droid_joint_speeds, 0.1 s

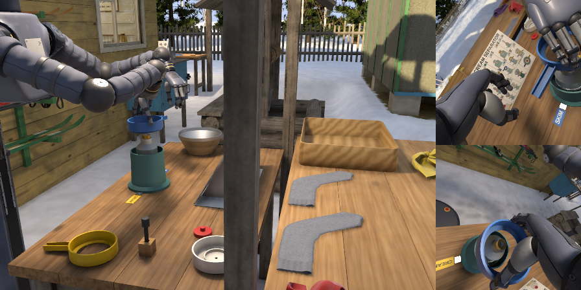R joints 64 7 -73 82 92 -76 -55, 432 114 276, 1 0 -100, -53 85 0, 96, tips 15 -26 116, 22 115 119, 4 114 121, -12 112 119, -28 107 101. L joints 37 53 -28 99 79 -74 -26, 539 277 305, 0 -1 -100, -61 79 -1, 40, tips 15 -20 124, 23 -74 125, 6 -74 125, -10 -40 66, -21 -39 59. Torso joints 810. Base. Camera 669 -1314 614, 3 96 -29, 100 -3 -1

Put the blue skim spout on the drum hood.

[-0.14, -0.28, -0.10, -0.52, 0.01, -0.05, -0.62, 0.00, 0.000, 0.000, 0.000, 0.000, 0.000, 0.000, 0.000, 0.000, 0.000, 0.000, -0.015, 0.003, 0.000, 0.000, 0.000, 0.01, -0.01, -0.01, 0.01, -0.02, -0.01, 0.02, 0.59, 0.000, 0.000, 0.000, 0.000, 0.000, 0.000, 0.000, 0.000, 0.000, 0.000, 0.000, 0.000, 0.000, 0.000, 0.000, 0.001, 0.000, 0.000, 0.00]
